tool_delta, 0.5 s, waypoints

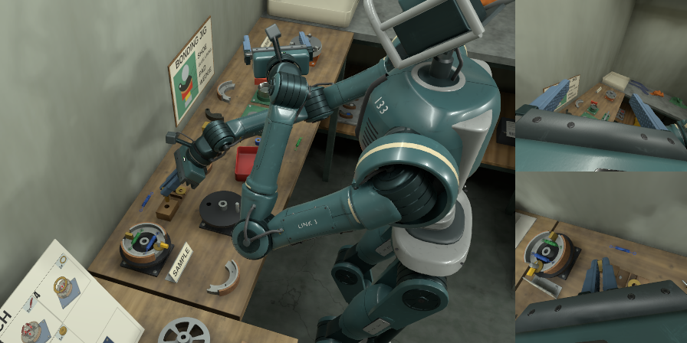R -231 975 935, -67 72 -17, -25 0 97, 7. L 39 590 1015, -10 7 99, 99 -2 10, 110. Base. Camera 1888, 0 70 72, 100 0 0

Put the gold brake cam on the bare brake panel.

R478469457471500530493 L500500500 B500500500
